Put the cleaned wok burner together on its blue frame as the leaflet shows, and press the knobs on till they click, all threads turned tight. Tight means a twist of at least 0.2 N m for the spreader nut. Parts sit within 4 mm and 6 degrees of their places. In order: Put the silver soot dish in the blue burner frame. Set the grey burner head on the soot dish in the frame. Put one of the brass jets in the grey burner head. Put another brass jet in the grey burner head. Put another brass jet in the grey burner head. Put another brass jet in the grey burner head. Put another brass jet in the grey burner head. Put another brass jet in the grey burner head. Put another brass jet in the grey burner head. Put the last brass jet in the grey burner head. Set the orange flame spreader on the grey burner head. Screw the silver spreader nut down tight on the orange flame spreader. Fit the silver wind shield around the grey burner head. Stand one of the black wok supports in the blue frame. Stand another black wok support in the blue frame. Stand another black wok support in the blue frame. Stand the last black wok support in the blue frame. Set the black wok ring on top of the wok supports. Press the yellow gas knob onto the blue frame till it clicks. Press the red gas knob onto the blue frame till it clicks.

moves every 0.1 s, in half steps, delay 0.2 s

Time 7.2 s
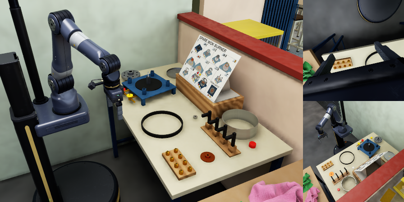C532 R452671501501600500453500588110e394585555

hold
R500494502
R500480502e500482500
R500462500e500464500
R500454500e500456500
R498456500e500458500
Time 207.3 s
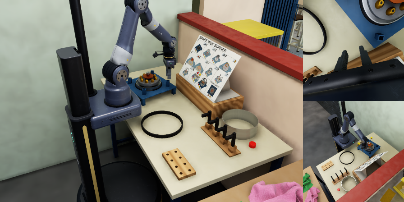C532 R524697631499600501479499598030e479576598

R578512420500462500500
R578512418500464500500
R576514420500464500500
R576514422498462498497
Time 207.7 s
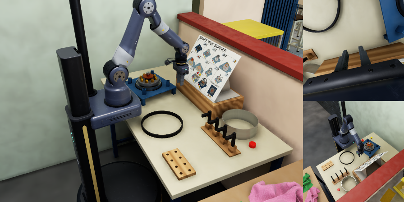C532 R541700613499600501453499588030e489579592

R576512422498462498500
R576512420500464500500
R576512420500464500500
R576512422500464498500
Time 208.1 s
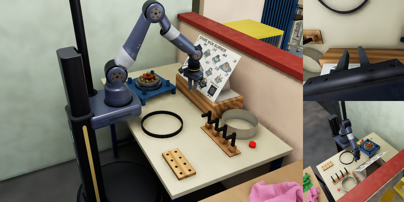C532 R560703594499600501428499569027e500585585

R576514422500464498500
R574514422498464500497
R574516422498462500497
R572522422500464498500
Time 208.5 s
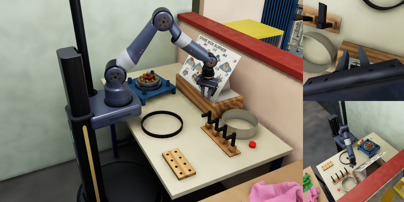C532 R576706577499600500411499546024e511593577

R566532428500468498500
R556538442500472498500
R536540462500482500500
R518534480500490500500
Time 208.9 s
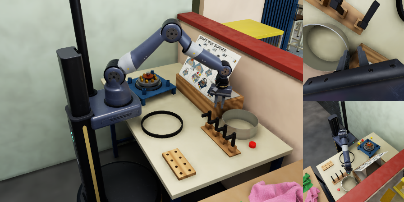C532 R589712564500600500404500526024e521605569

R506518494
R500506500
hold
hold
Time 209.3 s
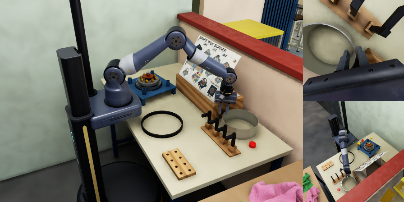C532 R592717562499600500402499522024e524610567

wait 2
R496498502
R494496502
R496496502
hold
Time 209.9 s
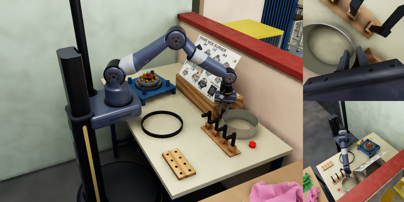C532 R592717562500600500403499522024e524610568

hold
hold
R498516502
R500534502
R500544502
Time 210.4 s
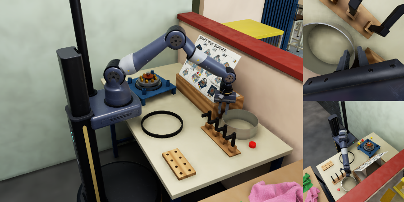C532 R591718562500600500403500522024e524610568

R498542502
R498538500
R498530500
R498516500
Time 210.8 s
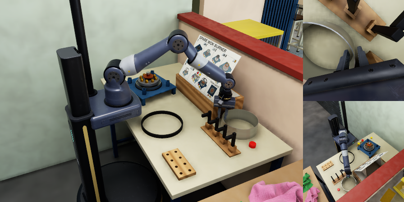C532 R592728563499600500403499522024e527616568

hold
hold
R498498500500500498476
hold
hold
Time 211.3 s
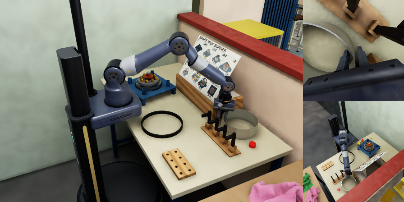C532 R592730563500600500403500522022e528617568

hold
hold
R498498500
hold
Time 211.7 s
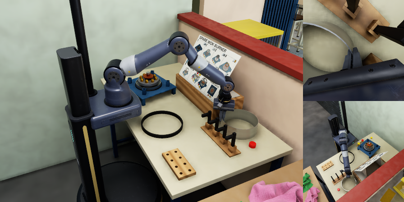C532 R592730563500600500403500523001e528617568

hold
R498476500
R498448500
R502414498
R500394498
R500384500
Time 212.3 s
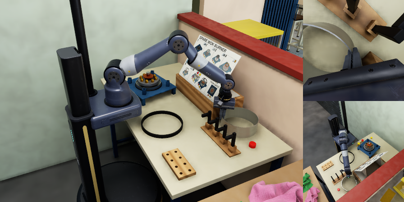C532 R591723563499600500403499522001e525612568

R498384500
R492386500498500498500
R482388500
R462398502
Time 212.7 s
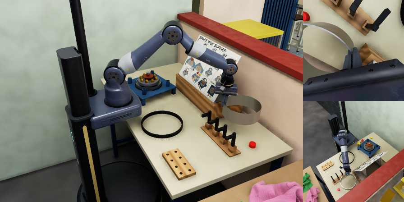C532 R591699563499600500403499522001e516600568

R440408504
R418430506
R404452505
R394474507
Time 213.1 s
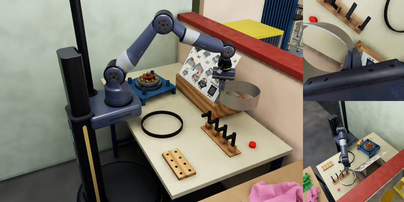C532 R581679563499600500402499522001e502585570

R392488511
R394494525
R398496537
R402498549
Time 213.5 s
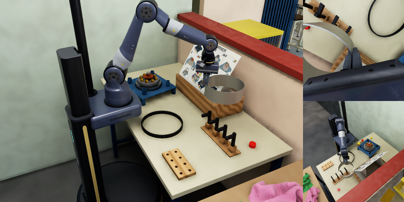C532 R558674566500600500403500522001e483574572

R408498558
R414498566
R418498574
R424496576
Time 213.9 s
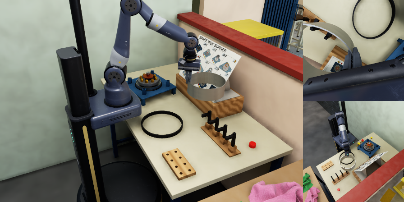C532 R537675577499600500403500522001e466568575

R424496580
R428498582
R432498586
R434498588
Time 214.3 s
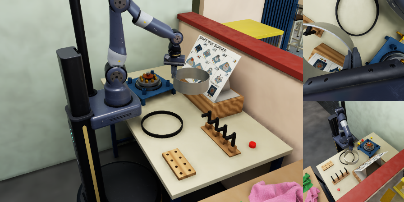C532 R518675596499600499403499522001e454567577

R436498588
R438498590
R440498592
R440498592
